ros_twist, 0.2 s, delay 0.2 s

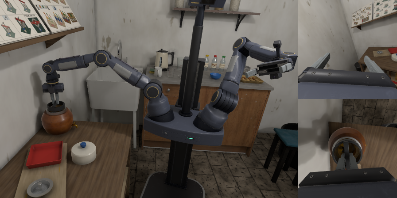R 206 -784 195, 0 1 -100, -42 91 1, 13. L 320 281 567, 83 -55 -7, -53 -74 -41, 110. Base. Camera 1146 65 756, -88 -24 -41, -28 96 6

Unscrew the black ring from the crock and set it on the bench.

right_twist: {linear: {x: 0.033, y: 0.203, z: 0.045}, angular: {x: 0.00, y: 0.00, z: 0.13}}
right_gripper: {position: 0.000}
left_twist: {linear: {x: 0.000, y: 0.003, z: -0.001}, angular: {x: 0.00, y: 0.00, z: 0.00}}
left_gripper: {position: 0.110}
cmd_vel: {linear: {x: 0.000, y: 0.000}, angular: {z: 0.00}}
